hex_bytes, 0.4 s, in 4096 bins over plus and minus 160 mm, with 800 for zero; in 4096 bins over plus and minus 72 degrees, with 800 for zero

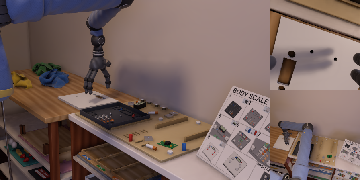R -195 496 1898, 0 100 0, -61 -1 -79, 130, tips 0 -78 177, 15 75 178, -15 75 178. Base. Camera 588, 0 26 97, 100 -2 0

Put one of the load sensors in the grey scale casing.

C616517FD7F080466252880086E805800752803800752802800801801
